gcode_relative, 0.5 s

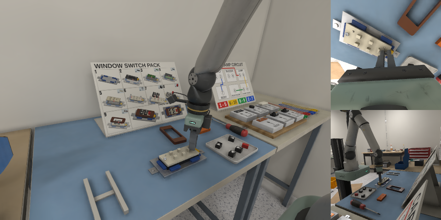R 425 -52 42, 0 0 -100, 55 -83 0, 7. Camera 91 308 346, 76 -54 -36, -56 -82 6

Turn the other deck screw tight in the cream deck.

G91 G1 X-0.2 Y-0.4 Z-0.1 A-0.4 B0.0 C-60.5 S0.3
